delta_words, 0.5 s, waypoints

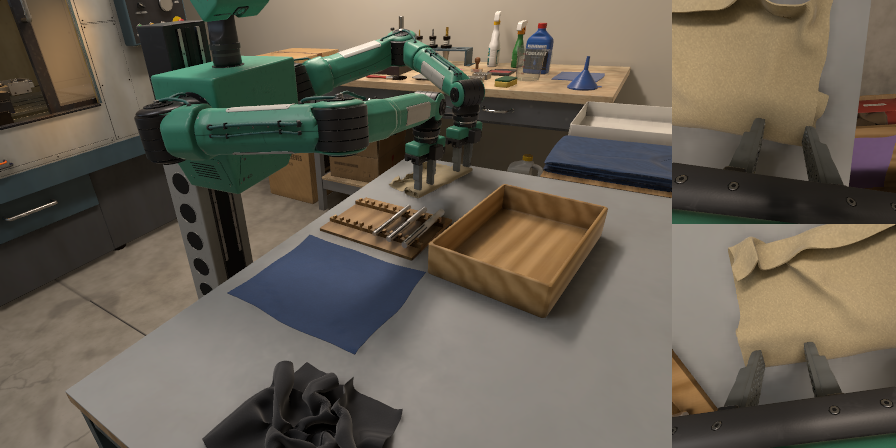R 212 484 1101, 0 100 0, 76 0 65, 41. L 342 484 1215, 0 100 -1, 76 1 65, 39. Base. Camera 514, -3 48 88, 100 6 0

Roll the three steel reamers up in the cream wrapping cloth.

R right 15 down 1 near 18 tipaway 0 close 3 L right 15 down 1 near 18 ccw 1 close 1 B500500500
